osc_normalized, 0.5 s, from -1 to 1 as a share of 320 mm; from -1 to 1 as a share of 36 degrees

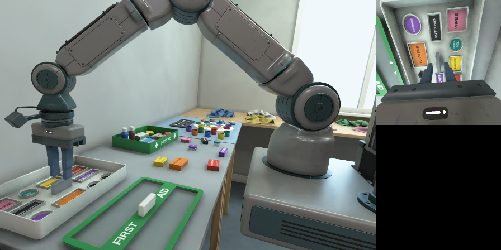R 600 248 860, 0 0 -100, 100 7 0, 28. Base. Camera 155 600 1097, 33 -92 -20, -94 -35 6

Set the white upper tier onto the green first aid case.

[-0.001, 0.000, -0.075, 0.000, 0.000, 0.000, 0.49, 0.000, 0.000, 0.000]
